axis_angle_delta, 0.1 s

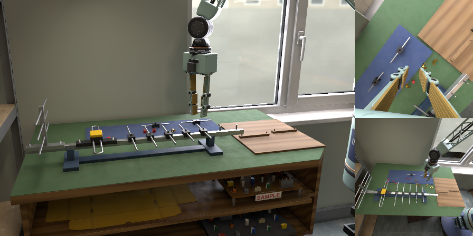R 616 -392 902, 0 1 -100, -53 85 1, 40. Base. Camera 1046 933 1293, -23 -93 -29, -97 24 0

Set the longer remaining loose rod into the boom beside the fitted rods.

position: -1.0 -4.9 -0.9; rotation: -0.04 0.00 -1.00 15.6
base: 0.0 0.0 0.0
